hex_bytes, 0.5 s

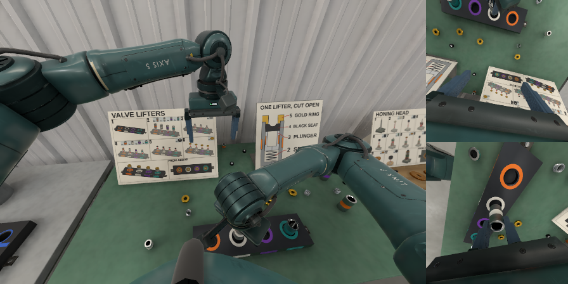R 76 406 161, 17 97 18, -73 0 68, 29. L -2 238 333, 0 100 0, -99 0 -12, 110. Base. Head -7 38. Camera 511, 0 62 79, 100 0 0

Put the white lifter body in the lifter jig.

8288098AB800800800FF0800800800800800800000800800800800800
